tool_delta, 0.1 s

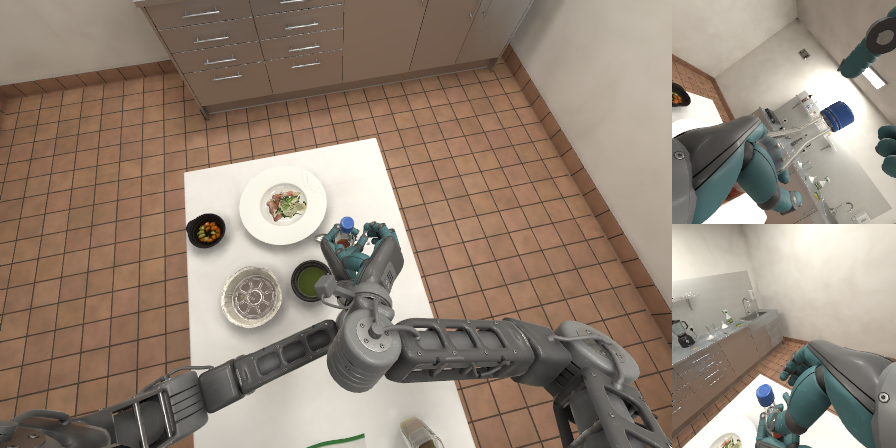R 36 510 167, -39 71 58, 83 0 56, 49, tips 15 15 124, 21 79 125, 4 80 125, -12 80 122. L 38 624 248, 48 -3 87, 87 -1 -48, 2, tips 15 -13 124, 20 -28 97, 6 -30 90, -9 -28 87. Base. Head 11 69. Camera 979, 0 93 36, 100 0 0

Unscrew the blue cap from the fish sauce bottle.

R501500500500500500501t500500500i500500500r500500500 L501500501500500500498t498496500i500504496m500501496r500503493 B493519462
